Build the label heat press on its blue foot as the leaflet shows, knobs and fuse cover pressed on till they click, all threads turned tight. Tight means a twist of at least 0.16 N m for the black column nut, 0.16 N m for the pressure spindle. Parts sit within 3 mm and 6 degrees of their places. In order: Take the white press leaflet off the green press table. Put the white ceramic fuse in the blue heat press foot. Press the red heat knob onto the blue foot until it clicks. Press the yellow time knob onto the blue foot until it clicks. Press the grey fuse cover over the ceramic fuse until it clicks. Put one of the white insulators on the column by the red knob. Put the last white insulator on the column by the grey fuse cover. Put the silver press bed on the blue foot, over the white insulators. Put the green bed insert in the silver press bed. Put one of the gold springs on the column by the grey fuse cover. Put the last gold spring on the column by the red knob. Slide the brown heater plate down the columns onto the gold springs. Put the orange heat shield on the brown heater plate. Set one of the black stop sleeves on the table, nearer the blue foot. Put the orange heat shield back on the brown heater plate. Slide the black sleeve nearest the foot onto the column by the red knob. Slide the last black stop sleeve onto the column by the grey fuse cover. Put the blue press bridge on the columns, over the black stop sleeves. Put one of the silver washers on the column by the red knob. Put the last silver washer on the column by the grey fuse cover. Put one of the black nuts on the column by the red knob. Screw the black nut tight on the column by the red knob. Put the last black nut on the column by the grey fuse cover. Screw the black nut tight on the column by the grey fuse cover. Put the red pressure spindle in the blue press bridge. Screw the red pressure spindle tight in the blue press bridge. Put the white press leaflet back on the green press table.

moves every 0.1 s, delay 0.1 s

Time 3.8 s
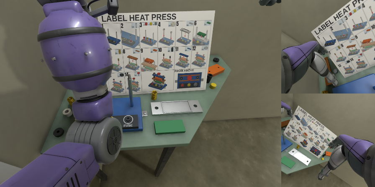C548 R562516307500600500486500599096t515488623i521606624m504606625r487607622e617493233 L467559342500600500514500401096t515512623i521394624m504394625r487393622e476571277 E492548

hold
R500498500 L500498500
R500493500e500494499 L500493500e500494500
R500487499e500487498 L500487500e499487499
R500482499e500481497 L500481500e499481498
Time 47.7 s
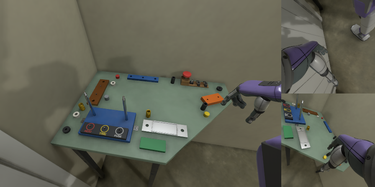C546 R578586311500600501447500585059t515497625i517600626m505543587r489540589e616569228 L430729175501576436529438427096t515512623i521394624m504394625r487393622e445604181 E483546

Ri498506498m501500488
Ri499502499m500500495
Rr500501495
Rm500500499
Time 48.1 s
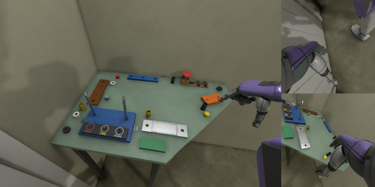C546 R578586311500600501447500585071t515488623i515604624m506543575r491539569e616569228 L430729175501576436529438427096t515512623i521394624m504394625r487393622e445604181 E483546

hold
hold
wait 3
R499499519504507499500t500510502i500496501
R499499538507513498500t500515502i500490501
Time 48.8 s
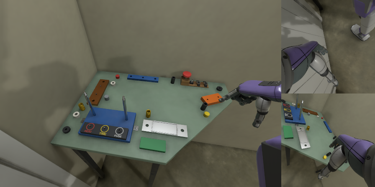C546 R578586313501600502450498587068t515490623i515601625m506543574r490540566e616568230 L429729175501577436529438427096t515512623i521394624m504394625r487393622e445604181 E483546

R498502550508516498500t499516501i500489500
R498507551508515498500t499512500
R498512552508515497500t500510499i500492499
R497515552508514497500t500512500i500488500
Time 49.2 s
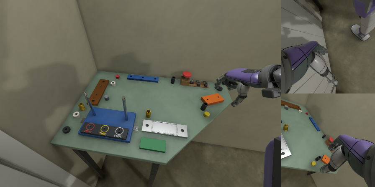C546 R578588335506599512471491595043t515508624i515589625m506543574r490540566e619563244 L430729175501576436529438427096t515512623i521394624m504394625r487393622e445604181 E483546

R496517550508513497500t500513500i500487500
R497518549507512497500t500511500i500488500
R499517544506511497500t500509500i500488500e493489537
R501516541506510497500t500508500i500488500e483517530
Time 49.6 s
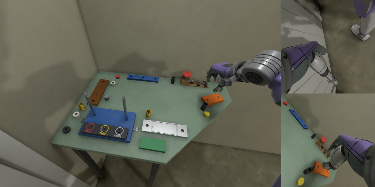C546 R577596355514597518487483598021t515522624i515573625m506543574r490540566e618555261 L429729175501576436529438427096t515512623i521394624m504394625r487393622e445604181 E483546

R499517540506510497500t500499500i500498500e471543526
R497520543506511497500t501510497i501488497m500500498r500500499e462547528
R495522547506512496500t500502500i500497500m500501500r499500500
R495522548506513495500t500503500m500500501
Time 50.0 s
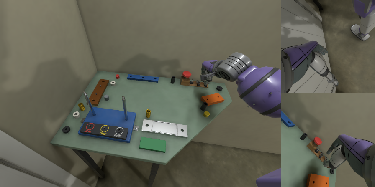C546 R577603374522595523502476597008t515529623i516562624m506544573r490540565e603572274 L429729175501576436529438427096t515512623i521394624m504394625r487393622e445604180 E483546

R496522544506512495500t500500501m500500501r500500501
R497518536505510495500t501511498i502488497m500500499r500500499
R497513527504508496500t500499500i499500500m500500499r501500500
R497506514t499498501i499503501m500500501
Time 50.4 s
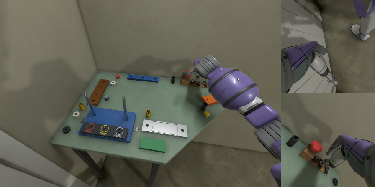C546 R577611389531592524515470594002t516534623i516558624m506544573r490540565e587579285 L430729175501576436529438427096t515512623i521394624m504394625r487393622e445604180 E483546

R499502504i499507501m500500501r500500501
hold
Ri500501500
hold
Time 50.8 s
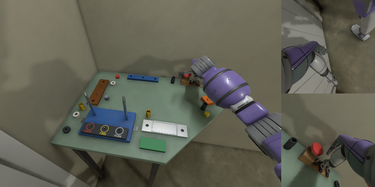C546 R576611390532591525515469594010t514529625i515564625m506544575r490540566e586579285 L430729175501576436529438427096t515512623i521394624m504394625r487393622e445604181 E483546

hold
Rt501501500
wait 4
R496506500
R493512501500501500500
R494514501
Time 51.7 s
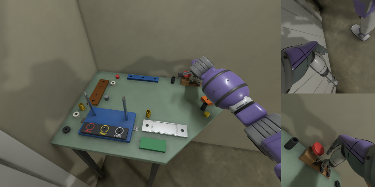C546 R575614390532591525516469594010t515530625i515564625m506544575r490540566e584581286 L430729175501576436529438427096t515512623i521394624m504394625r487393622e445604181 E483546

R498512500
R500512499
R500511500
hold
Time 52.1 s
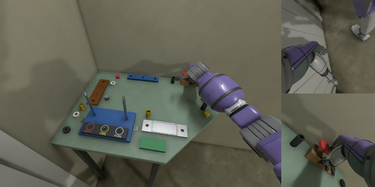C546 R574619391532591525516469594010t515530625i515564625m506544575r490540566e583582285 L429729175501576436529438427096t515512623i521394624m504394625r487393622e445604181 E483546

R500502500
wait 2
Rt500504500i500497500
Rt500506500i501495500
Rt500506500i501495500
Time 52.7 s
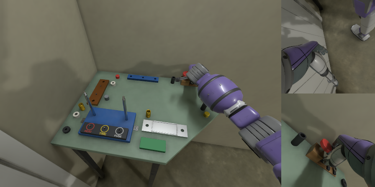C546 R574619390532591525516469594009t515530625i515564626m506544575r490540566e583582285 L430729175501576436529438427096t515512623i521394624m504394625r487393622e445604180 E483546

Rt500506500i501495500
Rt500505500i500495500
Rt499505500i499500500
Rt499506500
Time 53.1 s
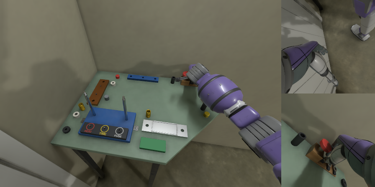C546 R575619390532591525516469594000t515538625i516558626m506544575r490540566e583582285 L430729175501576436529438427096t515512623i521394624m504394625r487393622e445604180 E483546

Rt500502499i500496499m500500499r500500499
Ri501495499m500500498r500500498
Rt501501499i501494499m500500497
Rr500500498
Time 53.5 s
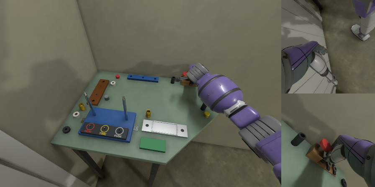C546 R575619390532591525516469594000t515539625i516558626m506544574r490540565e583582285 L430729175501576436529438427096t515512623i521394624m504394625r487393622e445604180 E483546

Rt501503499
hold
R500499500
R500490500
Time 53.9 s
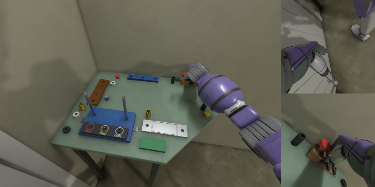C546 R575619391532591525516469594000t515539625i516557626m506544572r490540564e583582285 L430729175501576436529438427096t515512623i521394624m504394625r487393622e445604180 E483546

R500481500500499500500
R504480497500495500500
R508482493499490500500
R508483487498485500500e534483486
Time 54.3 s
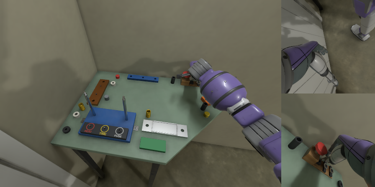C546 R575612390531591526512469594000t515539625i516556626m506544571r490540564e588579283 L430729175501576436529438427096t515512623i521394624m504394625r487393622e446604180 E483546

R504481481498482500500
R496482475499481500500
R488484472499480500500
R481485468498480500500
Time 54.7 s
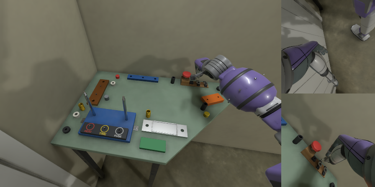C546 R576606383525592531491471595000t515539625i516556626m506544571r490540563e600573277 L429729175501576436529438427096t515512623i521394624m504394625r487393622e445604181 E483546

R476487465497481500500
R469489462498480500500
R465491461498480500500
R462493459498481500500
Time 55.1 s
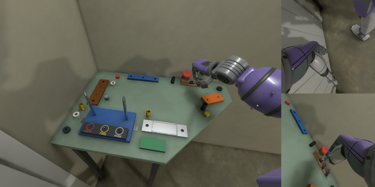C546 R566600369517592535464473589000t515539625i516556626m506544571r490540563e611563270 L429729175501576436529438427096t515512623i521394624m504394625r487393622e445604181 E483546

R460495460498482500500
R459496462498483500500
R458497462498483500500
R458498462498483499500
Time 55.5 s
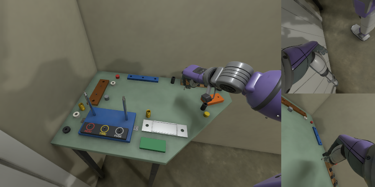C546 R549597352508593536441475577000t515539625i516556626m506544571r490540563e616556266 L430729175501576436529438427096t515512623i521394624m504394625r487393622e445604181 E483546

R458499463498484499500
R456500464499484500500
R456501465499483500500
R455502466499483499500
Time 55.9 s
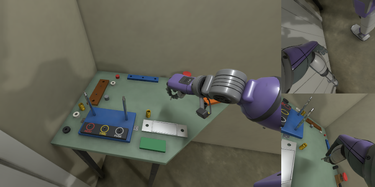C546 R530597336501593536424477561000t516539625i516556626m506544571r490540563e614559268 L430729175501576436529438427096t515512623i521394624m504394625r487393622e445604181 E483546

R454502467499483499500
R454503467499483499500
R455504468499482499500
R455506470499481499500
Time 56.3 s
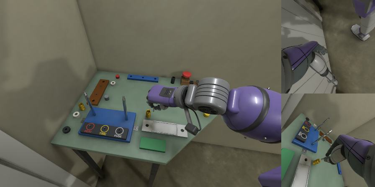C546 R509598320493594534410479538000t516539625i516556626m506544571r490540563e602573274 L430729175501576436529438427096t515512623i521394624m504394625r487393622e445604181 E483546

R455507473499480499500
R460508478499481499500
R464509482499481499500
R469510487500481499500
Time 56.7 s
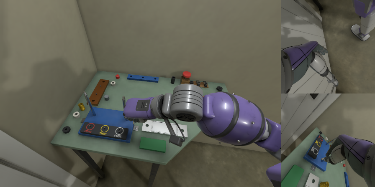C546 R492601311486594530403481514000t516539625i516556626m506544571r490540563e592579279 L430729175501576436529438427096t515512623i521394624m504394625r487393622e445604181 E483546

R474510492500481499500
R481511499500481499500
R487511504500482498500
R494511510500482499500
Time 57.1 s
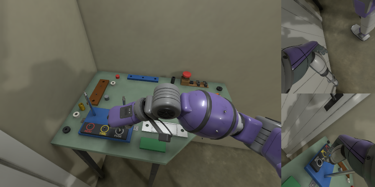C546 R480605307481595526402484487000t516539625i516556626m506544571r490540563e583581286 L430729175501576436529438427096t515512623i521394624m504394625r487393622e445604181 E483546

R499511514500484499500
R501506511500491500500
hold
R500500500
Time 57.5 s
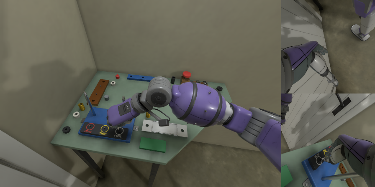C546 R479609311477595521407485466000t516539625i516556626m506544571r490540563e581578290 L430729175501576436529438427096t515512623i521394624m504394625r487393622e445604180 E483546

hold
hold
R501501499
R501502499501499500500
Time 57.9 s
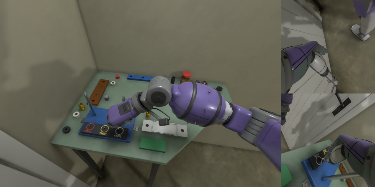C546 R479609311477595521407485466000t516539625i516556626m506544571r490540563e581578290 L430729175501576436529438427096t515512623i521394624m504394625r487393622e445604181 E483546

hold
hold
hold
R501501500500500501500
R502502500501500503500
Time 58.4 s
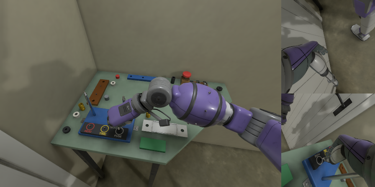C546 R479610311477595522407485465000t516539625i516556626m506544571r490540563e581578290 L430729175501576436529438427096t515512623i521394624m504394625r487393622e445604181 E483546

R502503500
R501503500
R500503500
R500504499
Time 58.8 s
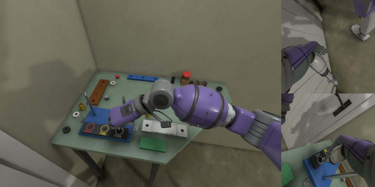C546 R480611311474594523408483465000t516539625i516556626m506544571r490540563e583579288 L429729175501576436529438427096t515512623i521394624m504394625r487393622e445604181 E483546

R500506499
R500508500
R500509501
R500508500
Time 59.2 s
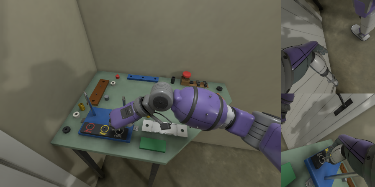C546 R480614311474594523408483465000t516539625i516556626m506544571r490540563e583580287 L430729175501576436529438427096t515512623i521394624m504394625r487393622e445604181 E483546

R500505500
hold
hold
hold
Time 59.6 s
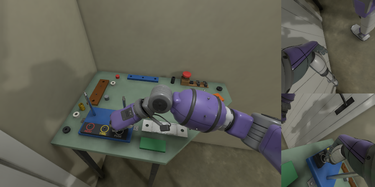C546 R480615311474594523408483465000t516539625i516556626m506544571r490540563e583580287 L430729175501576436529438427096t515512623i521394624m504394625r487393622e445604181 E483546

Rt500502500i500498500
Rt501500500i500499500
Rt500499500i500501500
Rt500498500i500502500
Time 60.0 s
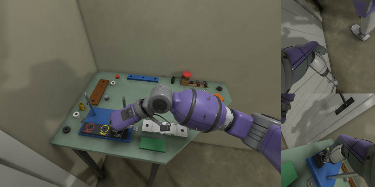C546 R480615311474594523408483465000t516538625i516557626m506544571r490540563e583580287 L430729175501576436529438427096t515512623i521394624m504394625r487393622e445604181 E483546

R500501500t500498500i500503500
Rt500497500i500503500
Rt500492499i499508499m500500501r500500501
Rt500487499i499512499m500500502r500500502
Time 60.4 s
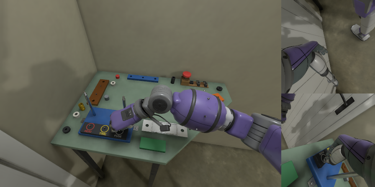C546 R480616311474594523408483465002t516535625i516559626m506544571r490540564e583580287 L430729175501576436529438427096t515512623i521394624m504394625r487393622e445604181 E483546

Rt499485500i499514500
Rm500500502
Rr500500501
hold
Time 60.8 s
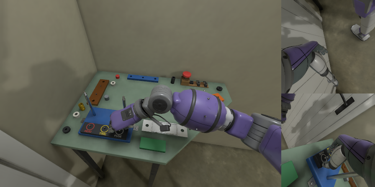C546 R480616311474594523408483465024t515520625i515574626m506544574r490540565e583580287 L430729175501576436529438427096t515512623i521394624m504394625r487393622e445604181 E483546

hold
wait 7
R500495500
R500486500
R504477500
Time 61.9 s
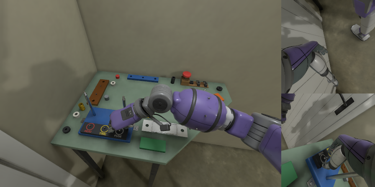C546 R480614311474594523408483465025t515519625i515574626m506544574r490540566e583580287 L430729175501576436529438427096t515512623i521394624m504394625r487393622e445604181 E483546

R511469499
R517466498
R522468498
R520479498
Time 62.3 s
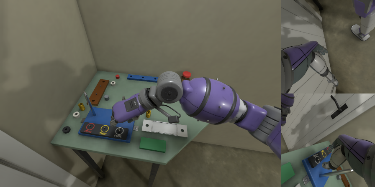C546 R486600310474594523408483465025t515519625i515574626m506544574r490540566e589573289 L430729175501576436529438427096t515512623i521394624m504394625r487393622e445604181 E483546

R515493499
R509500500
hold
R501501500
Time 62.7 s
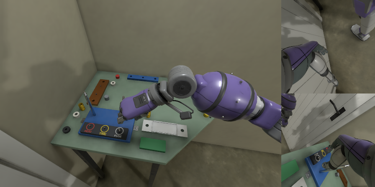C546 R490598310474594523408483465025t515519625i515574626m506544574r490540566e593570287 L429729175501576436529438427096t515512623i521394624m504394625r487393622e445604181 E483546

hold
hold
B501500503
B503502513
B507504529
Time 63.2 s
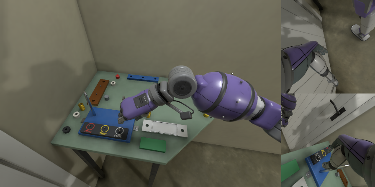C546 R491598310474594523408483465025t515519625i515574626m506544574r490540566e593570287 L429729175501576436529438427096t515512623i521394624m504394625r487393622e445604181 E483546

B511506544
B514507556
B516508564
B518509570
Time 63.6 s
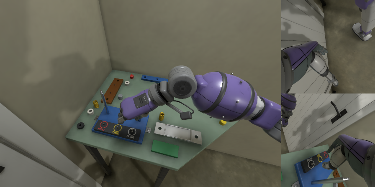C546 R491598310474594523408483465025t515519625i515574626m506544574r490540566e590570290 L430729175501576436529438427096t515512623i521394624m504394625r487393622e445604180 E483546

B518510572
B518510573
B517510569
B515508560
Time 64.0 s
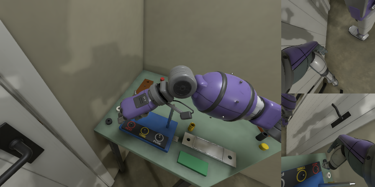C546 R491598310474594523408483465025t515519625i515574626m506544574r490540566e590570290 L430729175502576436529438427096t515512623i521394624m504394625r487393622e445604180 E483546

B512507550
B509505537
B505503522
hold
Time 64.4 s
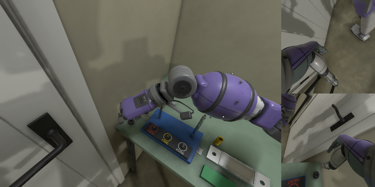C546 R491598310474594523408483465025t515519625i515574626m506544574r490540566e593570287 L430729175501576436529438427096t515512623i521394624m504394625r487393622e446604180 E483546

hold
hold
hold
hold
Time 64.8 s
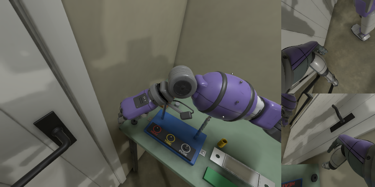C546 R491598310474594523408483465025t515519625i515574626m506544574r490540566e593570287 L429729175501576436529438427096t515512623i521394624m504394625r487393622e445604181 E483546

E496500
E477504
E447508
E420513
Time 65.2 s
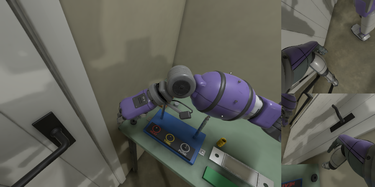C546 R489598310474594522409483463025t515519625i515574626m506544574r490540566e591570289 L431729174503576436531438428096t515512623i521394624m504394625r487393622e446604179 E482546

E410514
E425512
hold
hold
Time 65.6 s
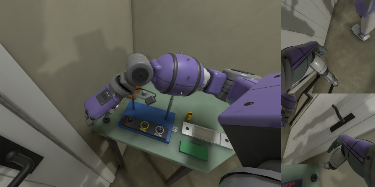C549 R463597302468594512426483435025t515519625i515574626m506544574r490540566e566569317 L453727155524576440553438442096t515512623i521394624m504394625r487393622e466602165 E462549

hold
hold
hold
hold
hold
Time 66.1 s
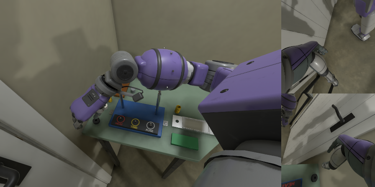C550 R457597299467594510431483429025t515519625i515574626m506544574r490540566e559569322 L458727151528576442557438446096t515512623i521394624m504394625r487393622e470602163 E458550

Ri500501500
Rt500495501i501507501m499500507
Rt500484501i502516501m498510530
Rt500475499i505525499m499537546
Rt501475498i505523498m499551541
Ri506515497m502545519
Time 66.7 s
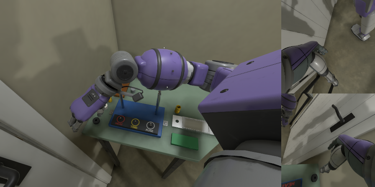C550 R457597299467594510431483429066t514500625i518596626m504564615r490540566e559569322 L458727151528576442557438446096t515512623i521394624m504394625r487393622e470602163 E458550

Ri504506499m502527503
Rt500498499m501516499
Rm500509500
hold
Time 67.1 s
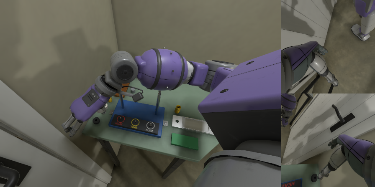C550 R457597299467594510431483429096t515488623i523606624m506606625r490540566e559569322 L458727151528576442557438446096t515512623i521394624m504394625r487393622e470602163 E458550

hold
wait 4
R503479508500506499500t500508502i500495501m500498500
R507459517500512498500t500514502i500490501m500492500
R511455527501514497500t500517501i500486501m500488500
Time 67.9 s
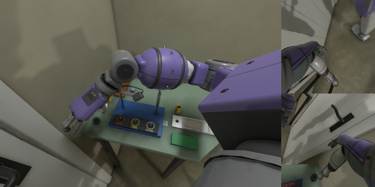C550 R458593300468594511429484432096t515489623i523604625m506606625r490540566e560568322 L458727151528576442557438446096t515512623i521394624m504394625r487393622e471602163 E458550

R514464535500515497500t500512500i500488500m500488500
R518473544500515497500t500510500i500489500m500488500
R520484548500515497500t500512500i500489500m500488500
R520493550500514497500t500509500i500489500m500488500
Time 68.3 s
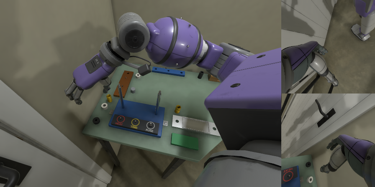C550 R465577318476595518414488451064t515509625i523586626m506590625r490540566e567555326 L458727151528576442557438446096t515512623i521394624m504394625r487393622e470602163 E458550

R520500550500513497500i500490500m500488500
R520506550500512498500t500503500i500495500m500495500
R521510550500511498500i500497500m500495500
R521513551500511498500t500503500
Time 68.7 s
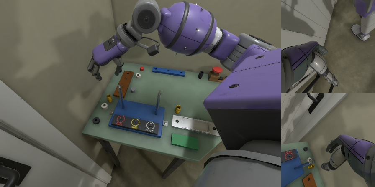C550 R474577339483596521406490468045t515517625i523575626m506578625r490540566e574551324 L458727151528576442557438446096t515512623i521394624m504394625r487393622e470602163 E458550

R520515549500511498500t500501500i500498500m500498500r500500499
R520519548500511498500t500501500i501500500m500499500r501500500
R520521548500511497500t500501500r500500501
R519523547500510497500r500500501
